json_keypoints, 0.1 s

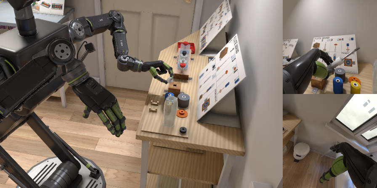R 461 -205 1106, 0 0 -100, 100 0 0, 96, tips 15 -12 123, 21 106 124, 4 106 125, -13 107 122, -28 104 102. L 463 352 925, 80 -12 -59, -52 -65 -56, 15, tips 15 -33 124, 23 -64 125, 6 -63 125, -10 -42 56, -22 -42 51. Base. Camera 786 -693 1623, -32 74 -59, 91 42 3
{"right": {"points": [461.1, -204.5, 1226.0, 402.8, -204.5, 1106.2, 518.8, -204.5, 1105.9], "thumb": [14.9, -12.0, 123.1], "index": [21.1, 105.6, 124.2], "middle": [3.9, 106.3, 125.3], "ring": [-12.6, 106.7, 121.6], "little": [-28.1, 104.4, 102.2]}, "left": {"points": [367.2, 367.0, 995.9, 453.5, 340.7, 914.8, 471.8, 363.6, 934.5], "thumb": [15.4, -33.2, 123.9], "index": [23.1, -63.8, 125.1], "middle": [6.2, -63.3, 125.1], "ring": [-9.6, -41.8, 56.5], "little": [-21.8, -41.7, 50.7]}, "base": [0.0, 0.0, 0.000]}

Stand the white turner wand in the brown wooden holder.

{"right": {"points": [460.8, -204.4, 1226.1, 402.6, -204.4, 1106.2, 518.6, -204.4, 1106.1]}, "left": {"points": [361.9, 370.7, 988.2, 465.6, 361.5, 927.6, 471.6, 377.8, 939.0], "thumb": [17.1, -53.7, 116.4], "index": [21.9, -54.3, 122.3], "middle": [5.8, -53.2, 121.1], "ring": [-10.6, -42.6, 55.6], "little": [-21.5, -41.7, 50.5]}}
